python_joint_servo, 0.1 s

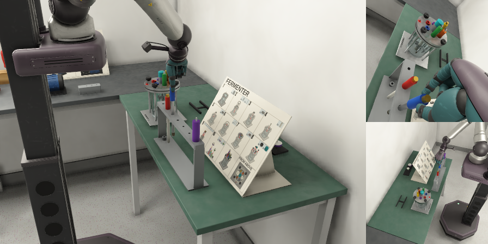R joints 69 66 55 121 -31 28 -82, 378 -12 278, 0 0 -100, 17 99 0, 6, tips 15 31 124, 16 60 125, 7 44 65, -10 41 58, -22 41 52. Torso joints 978. Base. Camera 75 -1169 711, 26 86 -43, 96 -28 0
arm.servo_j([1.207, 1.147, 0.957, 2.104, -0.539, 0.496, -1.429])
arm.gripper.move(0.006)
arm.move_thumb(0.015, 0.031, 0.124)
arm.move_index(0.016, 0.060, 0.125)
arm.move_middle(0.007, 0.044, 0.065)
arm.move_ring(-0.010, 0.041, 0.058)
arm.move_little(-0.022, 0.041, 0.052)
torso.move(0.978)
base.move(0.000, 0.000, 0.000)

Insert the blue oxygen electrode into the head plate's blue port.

arm.servo_j([1.276, 1.052, 1.081, 2.133, -0.466, 0.588, -1.407])
arm.gripper.move(0.000)
arm.move_thumb(0.016, 0.045, 0.120)
arm.move_index(0.018, 0.046, 0.120)
arm.move_middle(0.007, 0.044, 0.064)
arm.move_ring(-0.010, 0.041, 0.057)
arm.move_little(-0.021, 0.041, 0.052)
